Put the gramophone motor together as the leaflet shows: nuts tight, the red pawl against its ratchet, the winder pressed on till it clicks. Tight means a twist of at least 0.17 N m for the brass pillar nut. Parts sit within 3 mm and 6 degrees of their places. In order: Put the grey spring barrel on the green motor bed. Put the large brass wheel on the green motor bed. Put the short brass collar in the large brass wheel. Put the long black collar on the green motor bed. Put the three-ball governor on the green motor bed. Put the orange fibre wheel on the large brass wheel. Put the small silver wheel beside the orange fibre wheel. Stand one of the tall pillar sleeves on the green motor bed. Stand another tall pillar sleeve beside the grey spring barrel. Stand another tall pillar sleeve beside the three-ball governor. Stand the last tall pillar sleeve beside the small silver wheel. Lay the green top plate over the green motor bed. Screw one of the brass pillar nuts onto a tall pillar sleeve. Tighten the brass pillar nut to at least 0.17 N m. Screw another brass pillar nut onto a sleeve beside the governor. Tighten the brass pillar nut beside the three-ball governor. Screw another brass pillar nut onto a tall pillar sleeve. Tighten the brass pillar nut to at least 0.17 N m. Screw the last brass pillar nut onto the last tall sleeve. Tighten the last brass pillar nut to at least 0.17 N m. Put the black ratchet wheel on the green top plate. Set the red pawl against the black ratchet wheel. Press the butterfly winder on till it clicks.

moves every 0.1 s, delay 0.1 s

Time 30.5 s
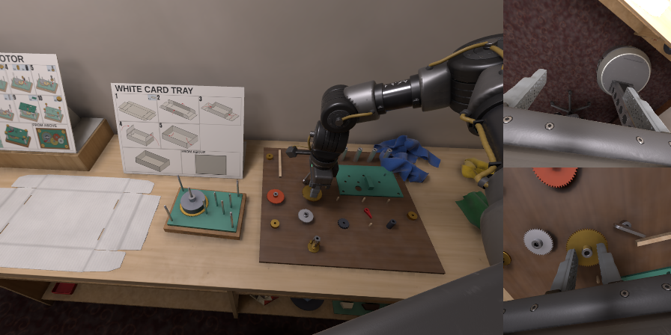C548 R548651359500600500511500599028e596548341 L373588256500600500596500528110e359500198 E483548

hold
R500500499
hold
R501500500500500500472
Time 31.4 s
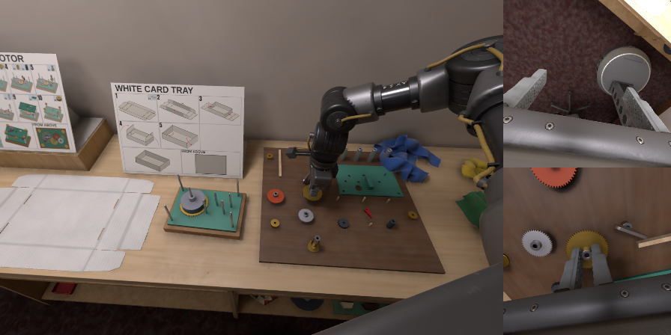C548 R548651359500600500511500599014e596549341 L373588256500600500596500528110e359500198 E483548

R500496500
R500488500
R500479500
R500473500
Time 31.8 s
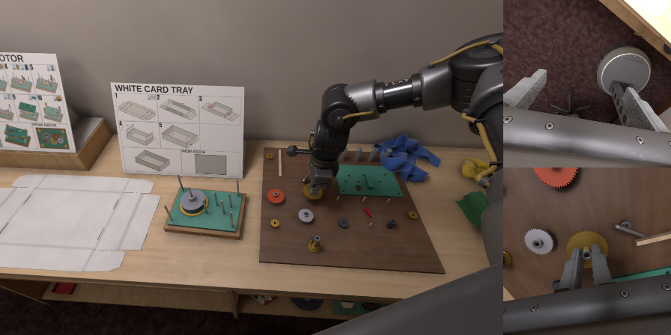C548 R548647359500600500511500599014e597546340 L373588256500600500596500528110e359500198 E483548

R491468498
R476464495
R460466491
R448471489
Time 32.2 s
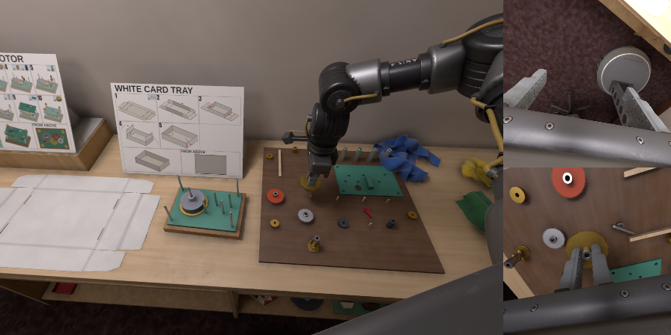C548 R539634357500600500511500599014e591538341 L372588256500600500596500528110e358500198 E483548

R441477487e450483510
R437482487499501500500
R437485486
R438489486
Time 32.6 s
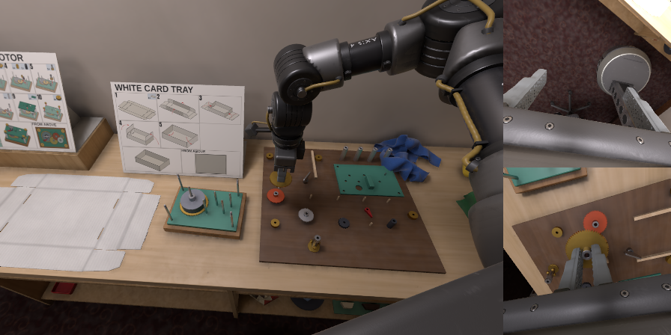C548 R515625352500600499511501599014e570532345 L373587256500600500596500528110e359499198 E483548

R437491486
R436493486
R437495486
R437497486501501501500e439498488
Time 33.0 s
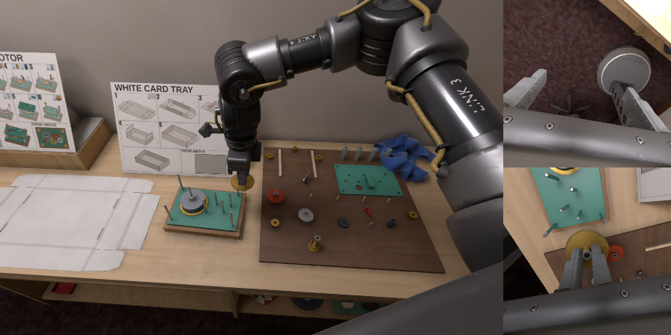C548 R489623347500600499512501599014e545532344 L373587256500600500596500528110e359499198 E483548

R444500488e445500486
R453502490
R469506493
R486508497500500500500
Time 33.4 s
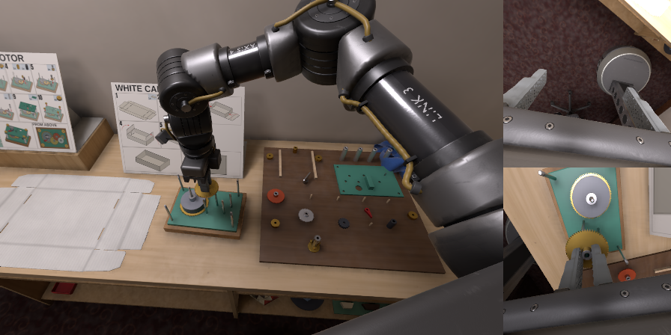C548 R469624343500600500512500599014e527533339 L373588256500600500596500528110e359500198 E483548

R498508499
R501504500
hold
hold
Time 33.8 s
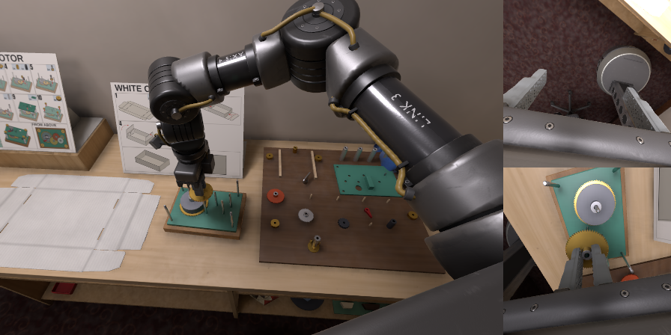C548 R468626342500600500512500599014e525535339 L373588256500600500596500528110e359500198 E483548

hold
hold
hold
R501500500
R501501500
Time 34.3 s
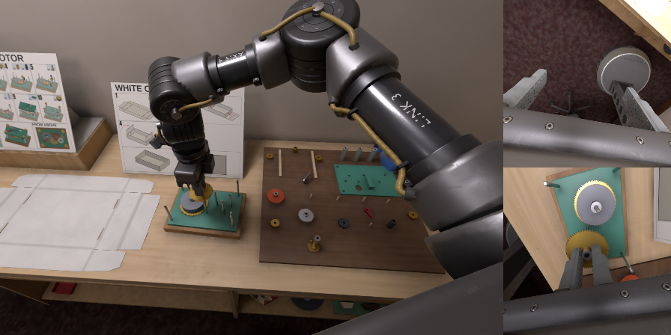C548 R468626342500600500512500599014e525535339 L373588256500600500596500528110e359500198 E483548

R500503500
R500504500
R500504500
R500503500
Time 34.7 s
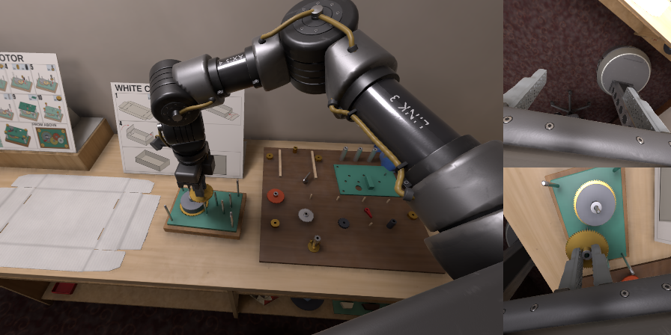C548 R468628343500600500512500599014e525536339 L373588256500600500596500528110e359500198 E483548

R500503500
R500503500
R501503500
R501504500
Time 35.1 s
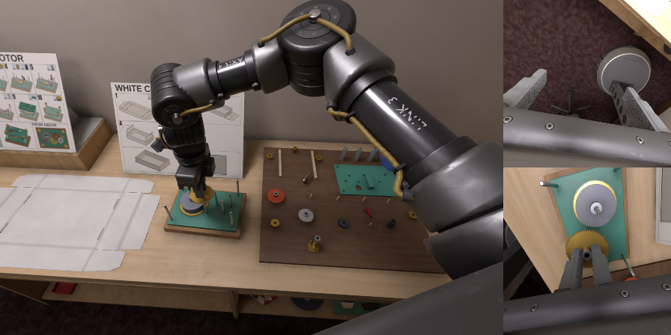C548 R468629343500600500512500599014e525537339 L373588256500600500596500528110e359500198 E483548

hold
hold
hold
R500508499
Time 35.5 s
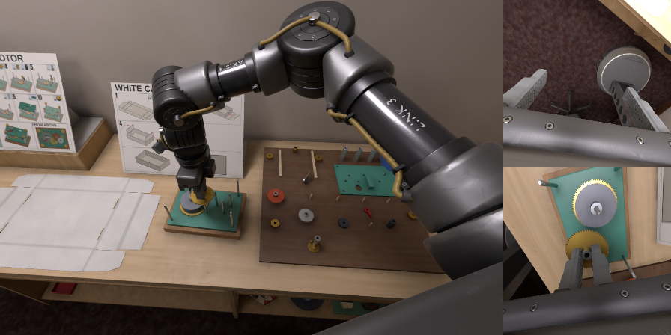C548 R468630343500600500512500599014e525538339 L373588256500600500596500528110e359500198 E483548

R500517499
R500522500
R501522500
R501522500
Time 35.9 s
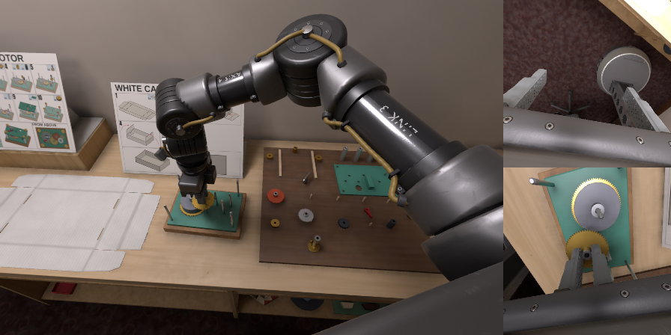C548 R468638343500600500512500599014e524543339 L373588256500600500596500528110e359500198 E483548

R501521499
R500515500
R500509500
hold
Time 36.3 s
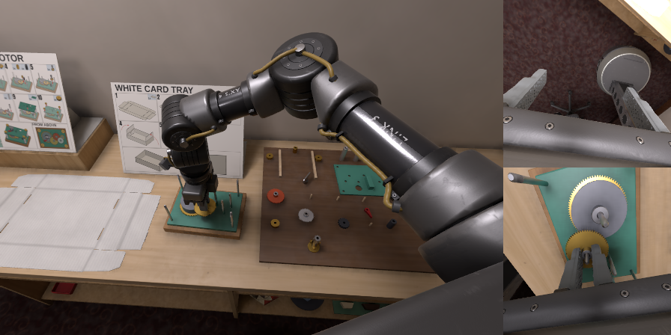C548 R468645343500600500512500599014e523548339 L373588256500600500596500528110e359500198 E483548

R501501499
hold
hold
R500500500
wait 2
